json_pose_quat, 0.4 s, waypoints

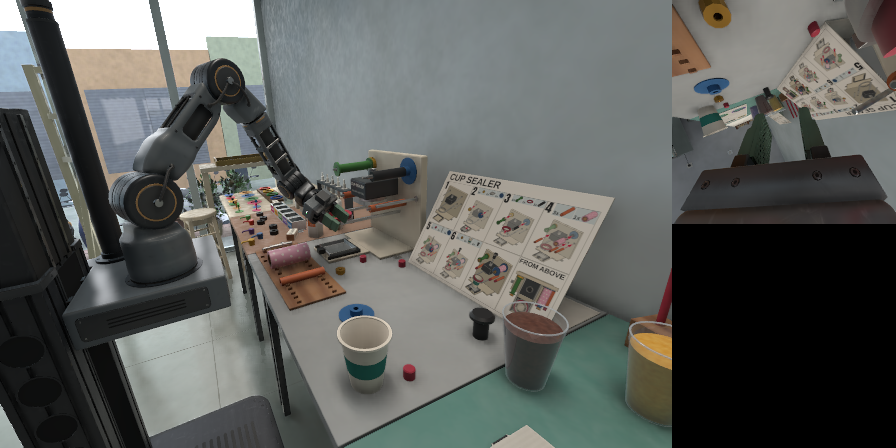R 521 33 164, 49 -68 -55, 87 41 27, 36. Base. Camera 151 -766 452, 39 87 -32, 90 -43 -7
{"arm": {"position": [0.521, 0.033, 0.164], "rotation": [0.453, 0.524, 0.706, -0.147], "gripper": 0.036}, "base": [0.000, 0.000, 0.000]}

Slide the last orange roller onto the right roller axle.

{"arm": {"position": [0.479, 0.023, 0.137], "rotation": [0.363, 0.699, 0.594, -0.162]}}
